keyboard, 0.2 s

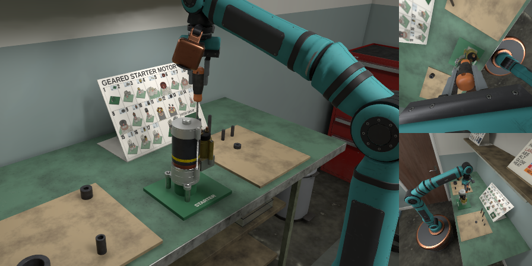R 8 313 993, 0 100 0, 99 0 -11, 31. Base. Camera 654, 2 44 90, 100 -4 0

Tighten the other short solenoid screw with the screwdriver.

> f2 x10
